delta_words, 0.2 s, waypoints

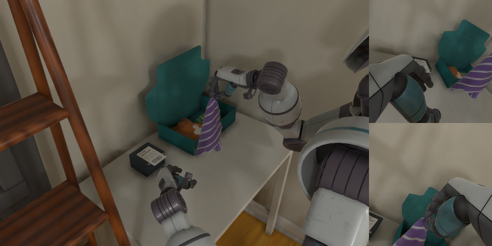R 112 607 1028, -34 87 35, -61 -49 62, 0, tips 23 53 151, 31 70 154, 6 65 152. L -11 827 809, 55 57 61, 74 1 -67, 54, tips 21 -21 153, 30 -95 154, 5 -95 154. Base. Camera 999, -1 58 81, 100 1 0

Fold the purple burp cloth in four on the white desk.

R left 21 up 8 near 19 ccw 3 tipleft 1t501515494i499485494m500498499 L right 8 up 1 away 5 tipaway 4 ccw 1 tipright 4 open 1t500500500i500500500m500499500 B500500500
